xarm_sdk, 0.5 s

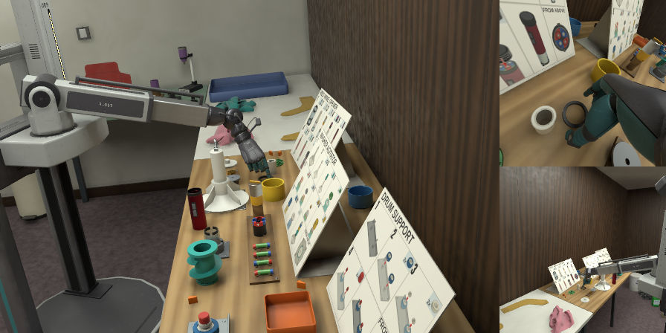R 693 321 797, 16 24 -96, 64 -76 -9, 49, tips 15 1 122, 15 94 121, 6 36 87, -9 31 79, -18 32 71. Base. Camera 1333 -1405 1555, -35 86 -37, 94 33 -10
arm.set_servo_cartesian([692.9, 321.3, 797.4, -174.8, -16.2, 38.7])
arm.set_gripper_position(445)
arm.move_thumb(15.2, 1.2, 122.1)
arm.move_index(15.4, 93.8, 121.3)
arm.move_middle(6.2, 36.1, 86.9)
arm.move_ring(-8.7, 31.4, 78.7)
arm.move_little(-17.9, 31.9, 70.7)
base.move(0.0, 0.0, 0.0)

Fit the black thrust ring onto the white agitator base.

arm.set_servo_cartesian([693.4, 321.4, 787.9, -174.7, -16.1, 38.7])
arm.set_gripper_position(440)
arm.move_thumb(15.2, 1.6, 121.8)
arm.move_index(15.4, 94.5, 120.9)
arm.move_middle(6.2, 36.4, 86.1)
arm.move_ring(-8.7, 31.4, 77.9)
arm.move_little(-17.4, 32.1, 71.2)
